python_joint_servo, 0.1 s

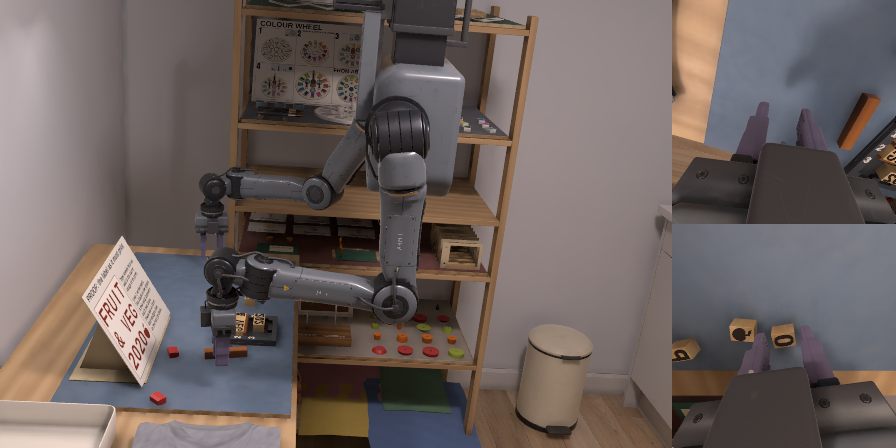R joints 22 12 23 63 -50 -87 -80, 513 -421 56, 0 0 -100, 97 25 0, 37. L joints -9 0 -1 109 -4 -100 20, 376 233 87, 0 0 -100, 27 -96 0, 34. Torso joints 641. Base. Camera 158 1669 920, -1 -94 -33, -100 -2 8
right.servo_j([0.381, 0.212, 0.404, 1.104, -0.878, -1.523, -1.400])
right.gripper.move(0.037)
left.servo_j([-0.165, -0.008, -0.017, 1.910, -0.063, -1.744, 0.353])
left.gripper.move(0.034)
torso.move(0.641)
base.move(0.000, 0.000, 0.000)

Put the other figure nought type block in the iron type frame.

right.servo_j([0.376, 0.240, 0.354, 1.059, -0.844, -1.460, -1.401])
